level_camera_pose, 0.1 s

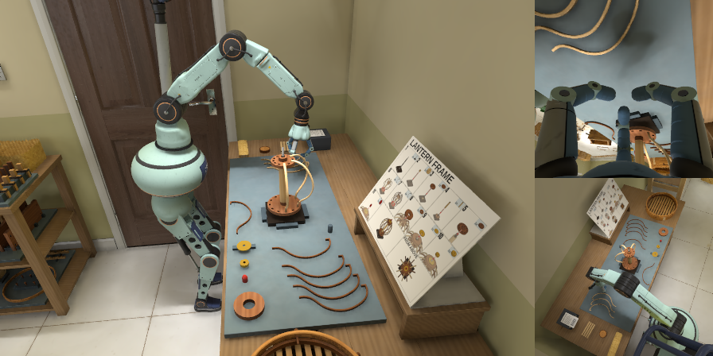R 95 726 1365, -13 99 -10, 58 -1 -82, 26, tips 0 -21 132, 18 10 132, -18 11 132. Base. Camera 851, -2 52 86, 100 5 0
R524682591487599490558499418026t500500500i500500500m500500500 B500500500

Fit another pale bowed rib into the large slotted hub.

R523688597493600495577502436026m501499500
